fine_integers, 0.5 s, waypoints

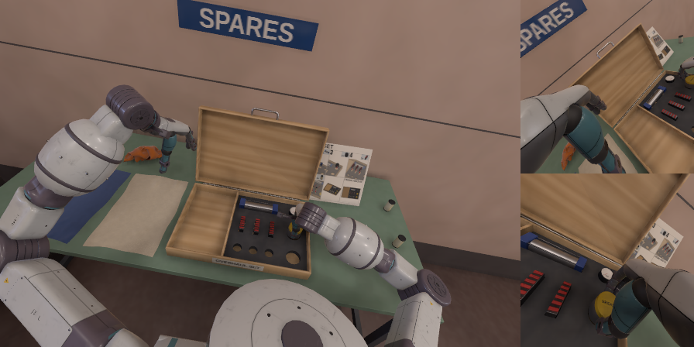R 705 -91 80, 0 0 -100, 98 -20 0, 49, tips 22 20 153, 30 91 154, 6 89 154. L 680 378 382, 1 0 -100, -94 33 -1, 119, tips 21 14 152, 30 -130 154, 6 -130 154. Base. Camera 62 102 928, 74 0 -67, 11 -98 13
70504,-9140,7965,24295,19916,100,4949,2175,1975,15337,3012,9051,15425,605,8877,15395,68045,37771,38151,-18104,25622,-109,11900,2142,1372,15187,2986,-12959,15360,578,-13010,15449,0,0,0

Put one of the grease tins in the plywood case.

70659,-9431,7620,24303,19912,100,3447,2274,4381,14927,2993,7553,15131,654,7882,15112,68033,37760,38158,-18102,25622,-108,11900,2152,1363,15191,2991,-12958,15360,582,-13010,15449,8,-12,0
